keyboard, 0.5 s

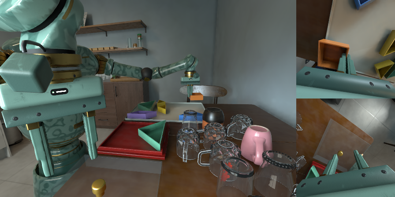R -125 136 191, 0 100 -1, -83 -1 -56, 50. L 259 218 894, 1 100 0, -99 1 11, 3. Base. Camera 310, -1 25 97, 100 5 0

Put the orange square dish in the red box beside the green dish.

L> a83 r9 s73 q8 x3
